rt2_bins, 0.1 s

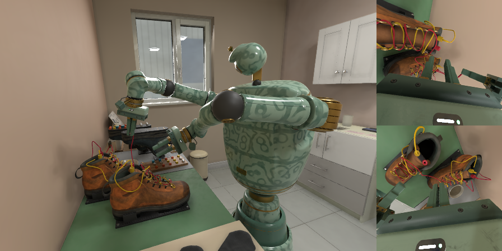R 583 -217 1097, 17 -22 -96, 80 -53 26, 4. L 493 -155 1015, 91 -18 -38, 38 -1 92, 26. Base. Camera 710 511 1280, -47 -85 -22, -87 49 -3

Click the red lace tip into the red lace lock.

0 124 139 116 119 143 143 255 130 128 127 131 127 127 195 128 128 128
